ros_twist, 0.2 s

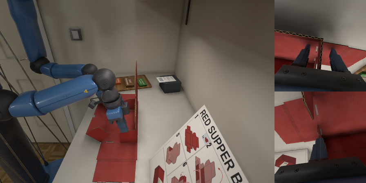R 560 -76 84, 24 2 -97, -8 100 0, 0. L 456 155 27, 42 3 -91, -7 100 0, 56. Base. Camera 657 -509 518, -9 86 -51, 100 10 -1

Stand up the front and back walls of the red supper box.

right_twist: {linear: {x: 0.000, y: 0.000, z: 0.000}, angular: {x: 0.00, y: 0.00, z: 0.00}}
right_gripper: {position: 0.000}
left_twist: {linear: {x: 0.083, y: 0.006, z: -0.002}, angular: {x: -0.01, y: -0.02, z: 0.00}}
left_gripper: {position: 0.056}
cmd_vel: {linear: {x: 0.000, y: 0.000}, angular: {z: 0.00}}
